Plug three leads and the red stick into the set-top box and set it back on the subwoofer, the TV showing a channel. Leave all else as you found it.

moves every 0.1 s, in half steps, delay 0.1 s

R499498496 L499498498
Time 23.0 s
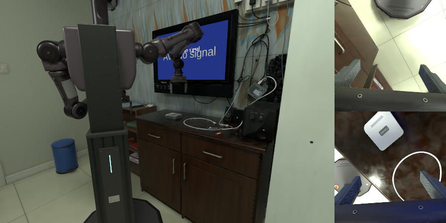C513 R518540574500600500596500528110e536445506 L413572541500600500404500472110e371548467

R499494496 L499494498
R499482496e499484504 L499482498e501482502
R499464498e499468504 L497468497e501466502
R499452496e499458503 L497456497e501458504
R498446494e498456501 L499448496e504458507
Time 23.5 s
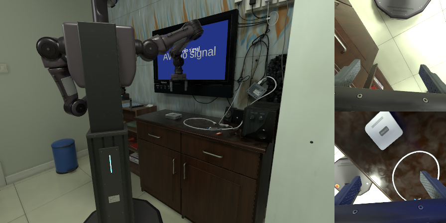C513 R518533574500600500596500528110e536439505 L413565541500600500404500472110e370542467

R497452497e499458503 L499450498e504458505
R499458498e497460505 L499456498e503458503
R499460498e499460504 L499462498e501458502
R499458496e499460504 L499460498e501458502
R499458496e499460504 L497460497e501458502
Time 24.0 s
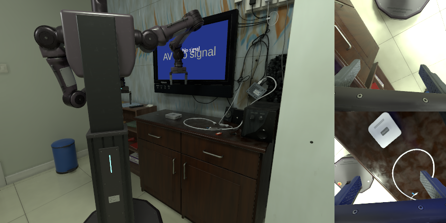C513 R518522574500600500596500528110e536429505 L413554541500600500404500472110e371533468

R499460496e499460504 L497460497e503458501
R499468496e500464506 L499468496e502460499
R499482496e500478506 L499482498e502472499
R499494496
hold
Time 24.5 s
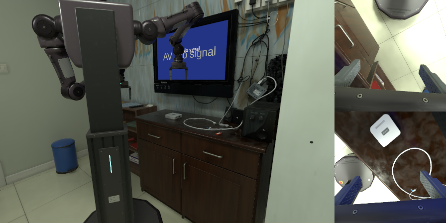C513 R518514574500600500596500528110e536419506 L413547541500600500404500472110e371522467

hold
hold
R495498497 L495498497500500500478
R484506501499498509500 L482504502502498499500
R469516508494494519500 L462512506503494501500
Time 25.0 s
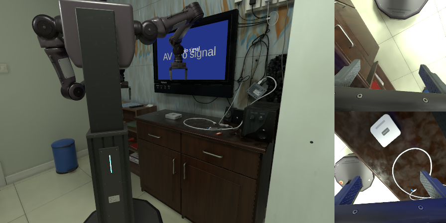C513 R517514574499600500596501528110e536419506 L412547541500600500404500472110e371523467

R446534514492488532500 L433522515503488501500
R425548520491484545500 L409530523505486503500
R411560517498480551500 L393536527505484503500
R408564507508476550500 L387538526505482503500
R418560489520476542500 L386538525506482504500
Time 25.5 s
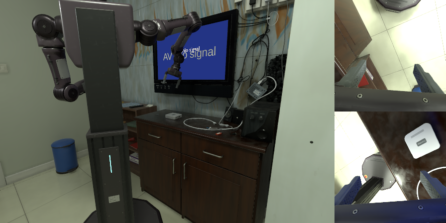C513 R496529579459591492581540543110e536431516 L387556548498600503409499459088e363524462

R433554476530482532500 L390536523508482504500
R453538473529490518500e534592445 L409530517507486502500
R469522476523494507500e530620438 L431522514505488503500
R478516478520494504500e514630439 L440520515503488503500
R481524468521496499500e502614434 L430522519505488503500
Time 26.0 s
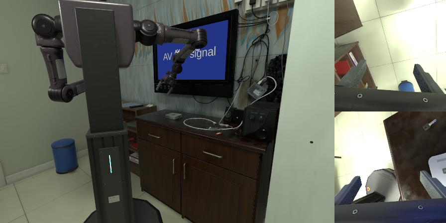C513 R485539575445584505568541560110e543454504 L365564553495600507415499447088e359524460

R476530457529496493500 L408526522508482504500
R474538441533498485500 L392530523508476506500
R469546430534502476500 L392528523508476504500
R466552427526506470500 L406524520505480503500
R464554434508508468500 L433518515503486503500
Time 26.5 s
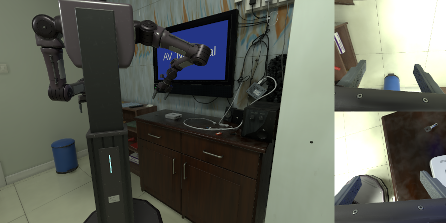C513 R478550560457586528571513569110e541479477 L338572560490599511427500432088e356523463

R466550448496508470500 L459512511503492503500
R474536466491508478500 L483504506
R485520480489506487500
R494508489494502494500
L501498496
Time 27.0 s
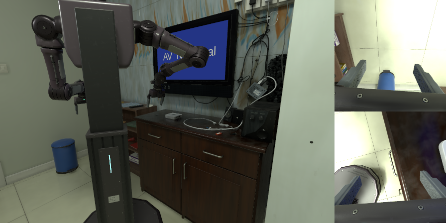C513 R471561550478594527577500564110e540482479 L331574562488598512430500428088e355523466

hold
hold
hold
hold
hold
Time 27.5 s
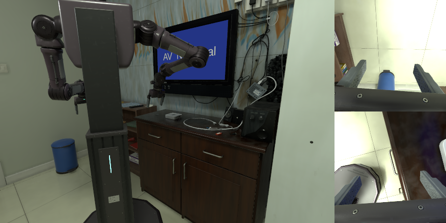C513 R471561550478594526577500564110e540482480 L331574562488598512430500429088e355523466

R499496496 L499498496
hold
hold
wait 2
B500499496
B501496488
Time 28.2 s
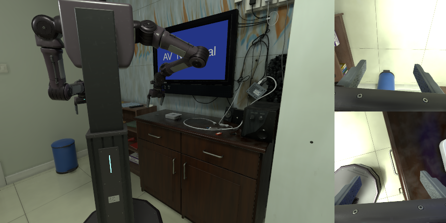C513 R471560550478594526577500564110e540482480 L331574561488598512430500429088e355523466

L499498498 B503493478
B504490469
B504487460
B505484452
B506482444
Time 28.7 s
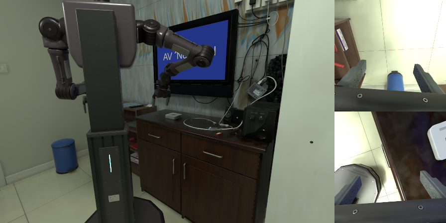C513 R487560547481594528583500555110e549482467 L349574575489598514422500437088e363523478

B506480437
B506478432
B507476428
B507476425
B507475423
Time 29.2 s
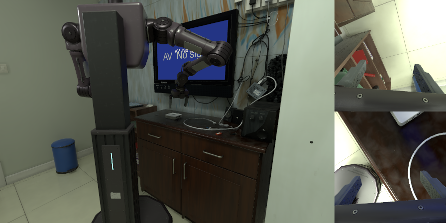C513 R518560535488594532594500535110e559482446 L389574594493598516410500456088e380523495

B508474422
R497498497 B508475422
B507476424
B506476427
B507477431
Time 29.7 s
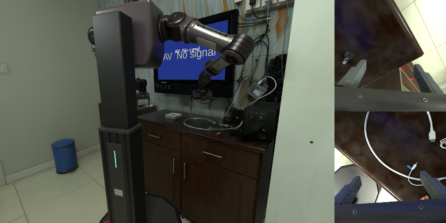C513 R553561510498594534600500505110e565482412 L448574604497598517401500485088e409523513

B506479436
B506482442
B505484449
R496498499499500498500 B504486457
B503489466
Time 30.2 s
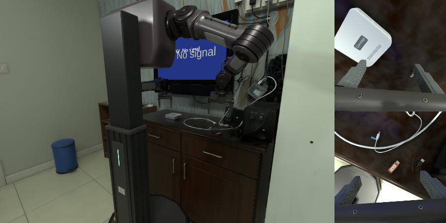C513 R575561480507594534598500480110e562482381 L497574598502598517401500511088e438523520

B503493475
B502495485
B501498494
hold
hold
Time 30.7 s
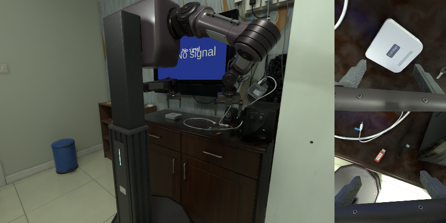C513 R579561472509594533596500473110e561482375 L510574595503598517402500517088e444523521

hold
R499498498
hold
hold
hold
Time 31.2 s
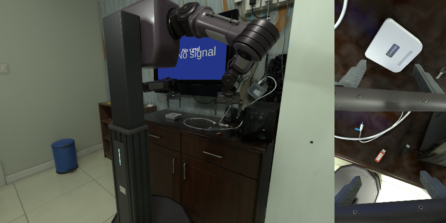C513 R579560472509594533596500473110e561482376 L510574595503598517402500517088e444523521

hold
R497498499500500500460 L500516500
R497498499500500500460 L503536501
R497498499500500500460 L503548501
L503552501
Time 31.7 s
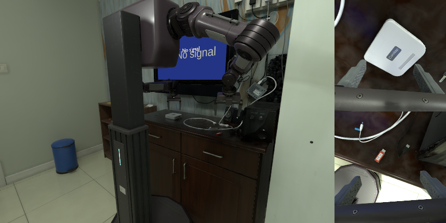C513 R579560472509594533596500473110e561482376 L511580595503598517402500517088e446522521

L501544502
R497498499500500500460 L498532501
R497498499500500500460 L498522501
R497500499500500500460 L497516499
R496500501500500500463 L494514496500496500500
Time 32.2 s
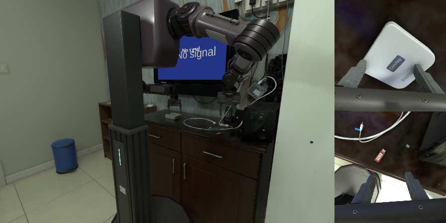C513 R579560472509594533596500473041e561482376 L511588595503598518402500517088e447522521

L489514491498490501500
R499498503 L482514483498480501500
L473514475498470501500
L465514469498462501500
L457514464498456501500
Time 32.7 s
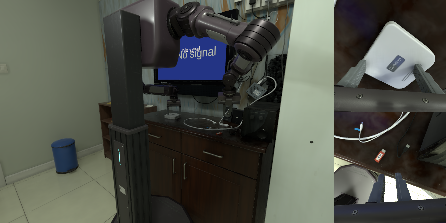C513 R579560472509594533596500473018e561482376 L507588592499598518400500496088e444523519

L453514460498450501500
L452514457498444501500
L449514454497442499500
L447514454498440501500
L447512454500438500500
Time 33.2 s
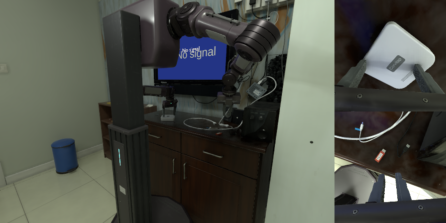C513 R579560472509594533596500473018e561482376 L497588582492599515412500452088e438524515

L446514450500438500500
L446514450500440500500
L448514452500444500500
L451514453500448500500
L457514457500452500500
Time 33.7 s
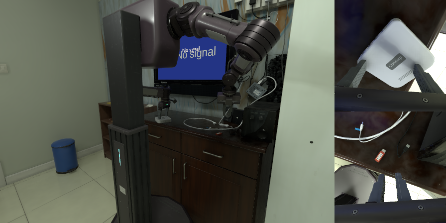C513 R579560472509594533596500473018e561482376 L485588570485599509451500413088e429524513

L462512466500458500500
L467512471500466500500
L476512478500476500500
L482512485501486502500
L487510487
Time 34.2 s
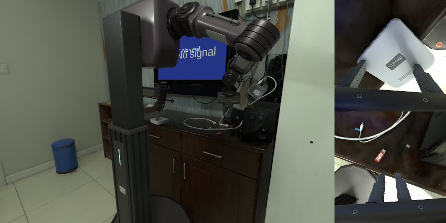C513 R579560472509594533596500473018e561482376 L478588563484599503481500402088e423524511

L491504492
L494496494
L495486497
L499478498
L501476497
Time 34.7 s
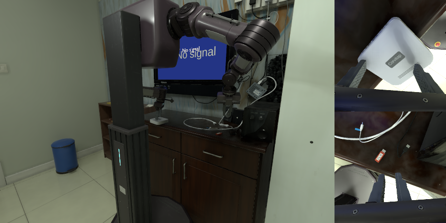C513 R579560472509594533596500473018e561482376 L477586562483598503482500402088e420523513

L499486498
hold
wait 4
L496500499
hold
hold
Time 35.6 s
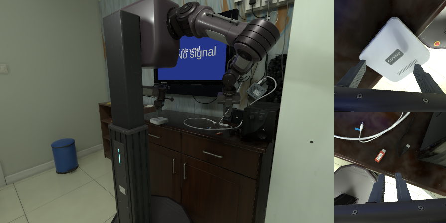C513 R579560472509594533596500473018e561482376 L477584561483598503482500402088e418522517

R497500497
R497500499499502498500 L498500501499500498464
R504508507498512501500 L493500498503510497500
R516518516499526503500 L486500496510522497500
R531532524497546503500 L477500493518540496500
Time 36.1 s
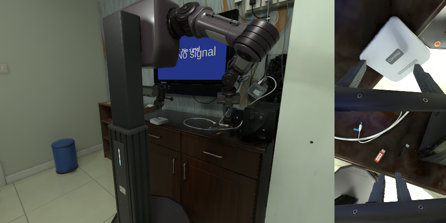C513 R580561473510594532595500469018e561483377 L476584561484599505479501402088e417522515

R544546532494562502500 L469502489523556494500
R549554541496572501500 L465502488528564497500e450480380
R548556543498574501500 L465500488532566500500e436462395
R539558536497562499500 L469498489533568506500e423450432
R528558527499546498500 L473498488535570510500e414442475
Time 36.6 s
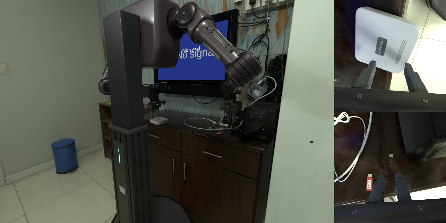C513 R593576483524595517557500418018e559506397 L468584558498593536429523434052e400514487

R515546514501526497500 L477500487536568514500e414444513
R506532504501510497500 L480500483537566515500
R501516497 L482498485538566521500
L484498484540564525500
R499498498500500500500 L487500485541560529500
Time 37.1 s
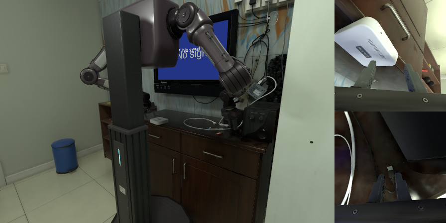C513 R596586486528595513542500409018e558508401 L463584555514579560403522494052e384503492

L489500487543558530500
L492500488544556532500
R499500498 L494502487547556535500
L496502489550552536500
L496504489552548536500
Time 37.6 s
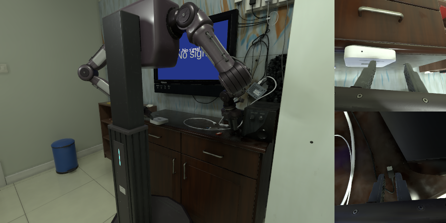C513 R597586486528595513542500409018e558508401 L460584551532557576415483549052e379499499

L499506490552546536500
L501508491554544537500
L504510492556542536500
L506512494558540536500
L507514496559538533500
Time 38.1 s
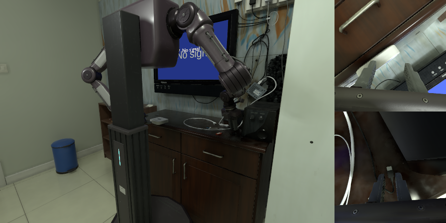C513 R597586486528595513542500409018e558508400 L461586548551531580456430556052e383504501

L508516498561534531500
L508516498561530526500e553540487
L508516498556528524500e553536476
L506514498542520520500e544526479
L503510497527512512500e534518487
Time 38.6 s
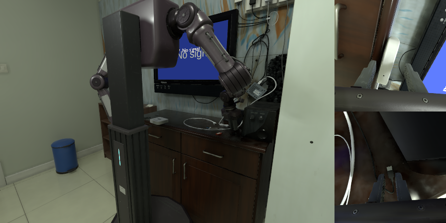C513 R597586486528595513542500409018e558508400 L463591548572504569496401509052e398515498

L499504498514506504500e518510492
L498500501
hold
hold
R497510499 L506500506
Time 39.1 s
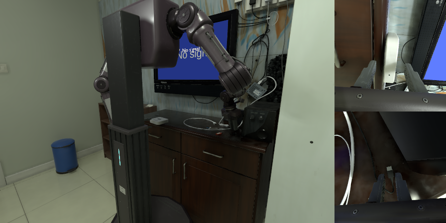C513 R597586486528595513542500409018e558508400 L464592548575500567499400500052e401516497

R497522499 L515500514
R499528498 L524498522
R499528498 L528498527
R499522498 L525500524
R497512499 L518500517
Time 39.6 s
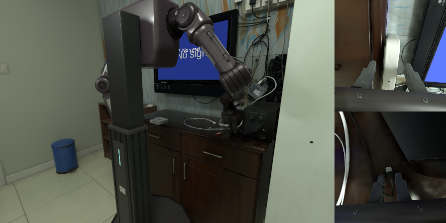C513 R597593486528595512542500409018e558508401 L470592553574500567499400500052e402517501

R497504499 L513500513501500502500
R497500499 L507500508
hold
L500498500
hold
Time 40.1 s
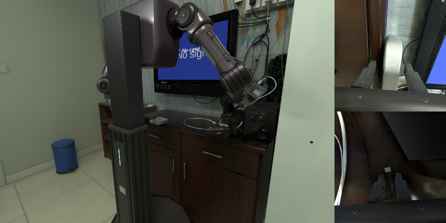C513 R597594486528595513542500409018e559508401 L472592555574500567500400500052e403518502

hold
hold
hold
hold
R499498498
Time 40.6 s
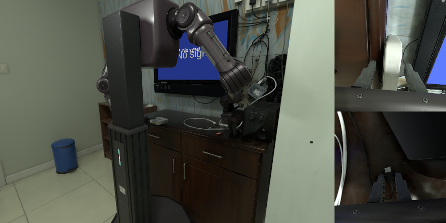C513 R597594486528595513542500409018e558508401 L472592555574500567500400500052e403518502

hold
hold
hold
R500500500500500500482 L500498500499500498460
L500498500499500498460
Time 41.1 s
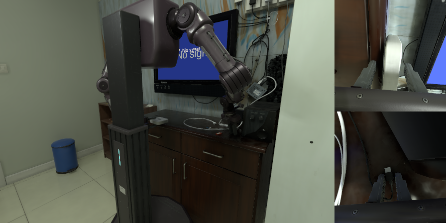C513 R597594486528595513542500409018e559508401 L472592555574500567500400500052e402518502

L500498500500500500460
R497498499
L500498500502500499460
L500500500502500499468
hold
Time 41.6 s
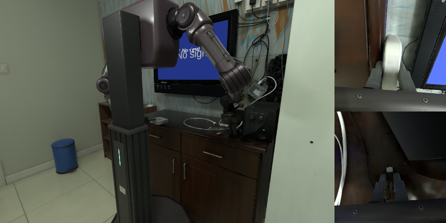C513 R597594486528595513542500409012e558508401 L473592555574500567500400500027e403518502

hold
R500496500502500499500 L498496501
R498488501503498497500 L498488501
R498480507509492489500 L503476497503502501500
R495474516518486477500 L510464492507506502500
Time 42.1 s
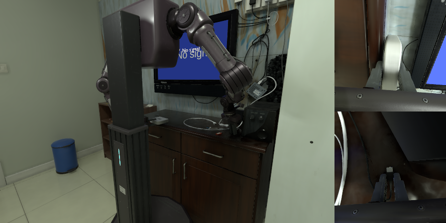C513 R597593486528595514543500410012e559508400 L473591556574501567500400500027e401517503

R493470523525480469500 L525456488514512504500
R489472525528476463500 L544458481523518507500
R490474526529474461500 L560462478533524510500
R490474528534472457500 L581462471542532514500
R488470529535468453500 L598462464551540515500
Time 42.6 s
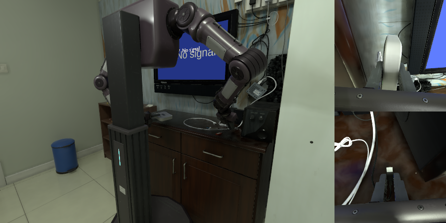C513 R595585493550574545563505422012e565498392 L485580551585495553507403478027e397513515

R482466529526462450500 L603464460557542515500
R476468531515456449500 L601468461559540512500
R471474533498450450500 L597474462558540510500
R465480535485444448500 L598478464558542509500
R463480535482442445500 L596484465557542507500
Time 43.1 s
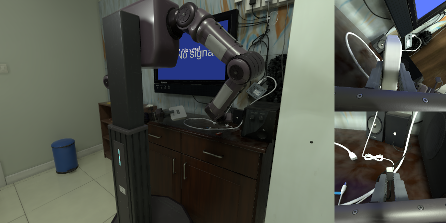C513 R589578502550543575587478455012e565499394 L513572541599489512501429429027e407512536

R462480531483444442500 L592488466558542504500
R464480531486446439500 L585492470556540503500
R462480531490448436500 L575494473549536501500
R461480529492450435500 L555498480537526498500
R459480530495452432500e523494524 L534498489525518498500
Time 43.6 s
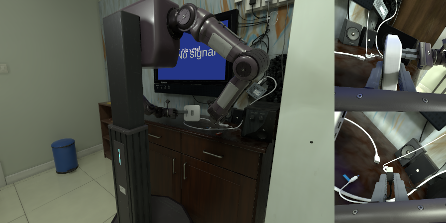C513 R579573511527531591568427505012e570496397 L536570533596497472472472408027e425507551

R459478530500454430500 L515498493512510498500
R462480531504458436500 L503496497
R463486529505468450500
R465490528503478465500
R475496521502488480500
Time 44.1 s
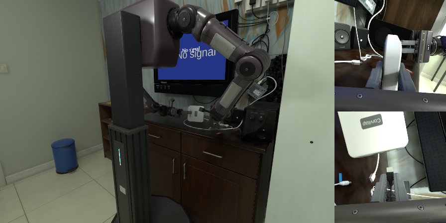C513 R569568519507521598516403519012e573497403 L540570532594500466466479408027e427506553

R485498513
R493498504
hold
hold
hold
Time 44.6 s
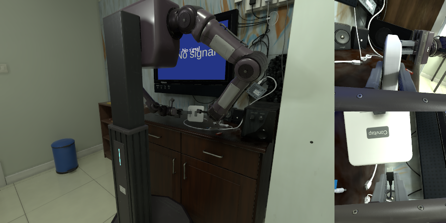C513 R566568522504519598507402519012e573498405 L540570532594500466466479408027e427506553

hold
L499496498
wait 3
R494498502
R492498502
hold
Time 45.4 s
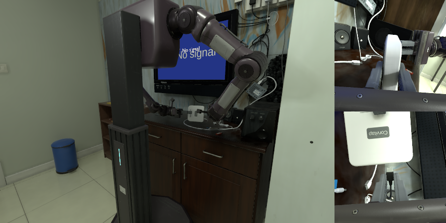C513 R566568523504519598507402519012e573498405 L540570532594500466466479408027e427506553

R496498499
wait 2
R496498499
R492498502497500499500
R491498505
R491498505
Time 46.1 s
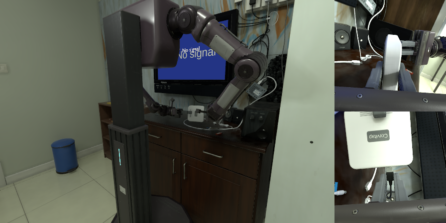C513 R564568523504521598507402520012e573498405 L540570532594499466466479408027e427506553

R487498504
R484498503
R482498504503498501500
R478498505503496501500
hold
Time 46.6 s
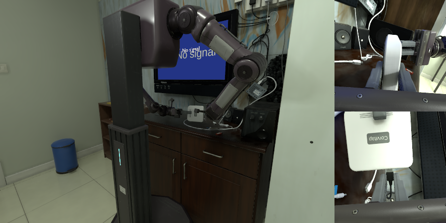C513 R563568524505520598506402520012e572499405 L539570532594499466467479408027e427506553

hold
hold
R475498508501494502500
R466498511501490502500
R456498514
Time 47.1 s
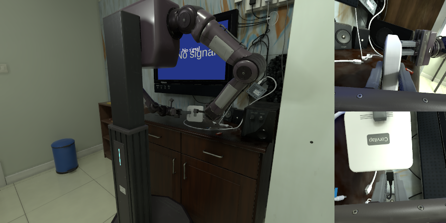C513 R561568525504521598506402520012e572499406 L538570533594499466467479408027e426506553

R456498514501490504500
R459498509
R463496508
hold
hold
R463496510
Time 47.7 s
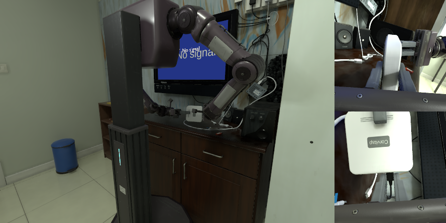C513 R559568526504521598505402521012e572500406 L537570533594499467467479408027e426506553

R461498511502488506500
hold
R465496507501490504500
R479496501501494504500
R496496495501496504500
R510496491501498504500
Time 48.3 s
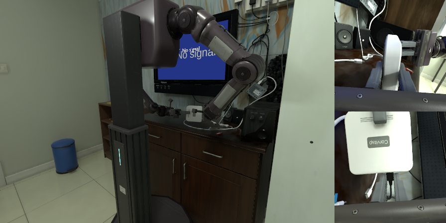C513 R560568525504521598505402521012e572500406 L537570533594499467467479408027e426506553

R516496491501500502500
R511498494
hold
hold
hold
